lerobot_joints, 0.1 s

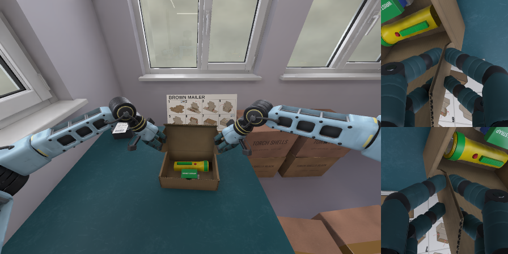R joints 112 39 -110 96 -73 57 117, 547 -80 166, 24 36 -90, -46 86 22, 0, tips 19 -5 131, 19 9 131, -19 9 131, -19 -5 131. L joints 82 57 -73 103 -90 76 115, 535 182 166, 28 -33 -90, 39 90 -21, 0, tips 19 6 130, 19 -8 130, -19 -8 131, -19 6 131. Torso joints 574. Base. Head 6 35. Camera 142 9 551, 81 8 -58, 10 -100 0
{"right_j1.pos": 111.7, "right_j2.pos": 38.7, "right_j3.pos": -110.1, "right_j4.pos": 96.1, "right_j5.pos": -72.7, "right_j6.pos": 56.5, "right_j7.pos": 117.2, "right_grip.pos": 0, "right_thumb_x.pos": 18.7, "right_thumb_y.pos": -4.5, "right_thumb_z.pos": 130.5, "right_index_x.pos": 18.6, "right_index_y.pos": 9.4, "right_index_z.pos": 131.1, "right_middle_x.pos": -18.6, "right_middle_y.pos": 8.8, "right_middle_z.pos": 131.3, "right_ring_x.pos": -18.6, "right_ring_y.pos": -5.3, "right_ring_z.pos": 131.2, "left_j1.pos": 82.5, "left_j2.pos": 56.6, "left_j3.pos": -73.0, "left_j4.pos": 103.5, "left_j5.pos": -90.1, "left_j6.pos": 75.5, "left_j7.pos": 115.1, "left_grip.pos": 0, "left_thumb_x.pos": 18.8, "left_thumb_y.pos": 6.4, "left_thumb_z.pos": 129.8, "left_index_x.pos": 18.6, "left_index_y.pos": -7.7, "left_index_z.pos": 130.2, "left_middle_x.pos": -18.6, "left_middle_y.pos": -8.4, "left_middle_z.pos": 131.4, "left_ring_x.pos": -18.6, "left_ring_y.pos": 5.6, "left_ring_z.pos": 130.8, "t1.pos": 574.0, "forward.pos": 0.0, "left.pos": 0.0, "turn_left.pos": 0.0, "pan.pos": 5.7, "tilt.pos": 35.3}

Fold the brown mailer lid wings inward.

{"right_j1.pos": 116.1, "right_j2.pos": 38.3, "right_j3.pos": -115.1, "right_j4.pos": 103.6, "right_j5.pos": -80.4, "right_j6.pos": 48.2, "right_j7.pos": 146.3, "right_grip.pos": 0, "right_thumb_x.pos": 18.6, "right_thumb_y.pos": 5.5, "right_thumb_z.pos": 125.9, "right_index_x.pos": 18.6, "right_index_y.pos": -7.0, "right_index_z.pos": 122.0, "right_middle_x.pos": -18.6, "right_middle_y.pos": -8.0, "right_middle_z.pos": 122.8, "right_ring_x.pos": -18.6, "right_ring_y.pos": 10.7, "right_ring_z.pos": 123.1, "left_j1.pos": 81.2, "left_j2.pos": 58.2, "left_j3.pos": -73.4, "left_j4.pos": 111.1, "left_j5.pos": -97.4, "left_j6.pos": 70.2, "left_j7.pos": 142.0, "left_grip.pos": 0, "left_thumb_x.pos": 18.7, "left_thumb_y.pos": -2.4, "left_thumb_z.pos": 125.7, "left_index_x.pos": 18.6, "left_index_y.pos": 6.7, "left_index_z.pos": 123.0, "left_middle_x.pos": -18.6, "left_middle_y.pos": 7.9, "left_middle_z.pos": 122.9, "left_ring_x.pos": -18.6, "left_ring_y.pos": -9.7, "left_ring_z.pos": 123.0, "t1.pos": 573.8, "forward.pos": 0.0, "left.pos": 0.0, "turn_left.pos": 0.0, "pan.pos": 5.8, "tilt.pos": 35.4}
